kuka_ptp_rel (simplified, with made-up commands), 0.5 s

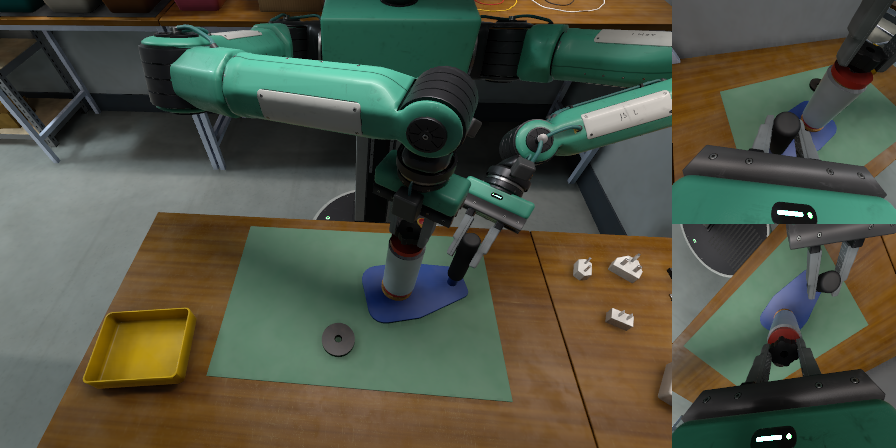R joints 111 13 -92 83 -70 96 -80, 582 17 192, -1 0 -100, 50 87 -1, 36. L joints 113 52 -113 132 45 -45 -109, 566 119 114, 69 -45 -57, -54 -84 0, 30. Torso joints 541. Base. Camera 910 -55 621, -61 -7 -79, -8 100 -3

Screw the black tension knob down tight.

R: PTP_REL {A1 5.31, A2 -0.79, A3 -7.38, A4 -0.18, A5 5.72, A6 -4.50, A7 58.10}
R: GRIP(23.6)
L: PTP_REL {A1 0.14, A2 0.02, A3 0.02, A4 0.04, A5 0.16, A6 -0.03, A7 -0.05}
L: GRIP(16.2)
SET_torso({t1 -0.8})
